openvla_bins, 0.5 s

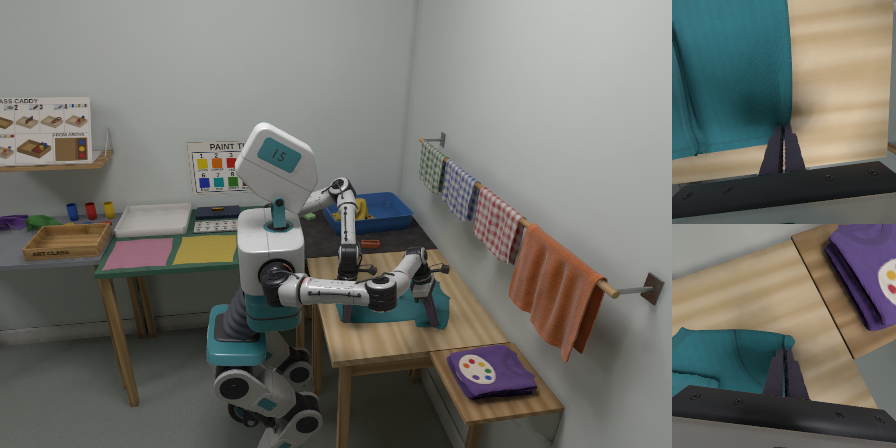R 343 342 1615, 30 91 30, -37 40 -84, 4. L 37 331 1627, -2 90 44, 18 43 -88, 5. Base. Camera 1024, 2 -90 -44

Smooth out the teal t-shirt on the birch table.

129 127 131 128 128 128 13 127 127 130 128 128 128 7 128 128 128
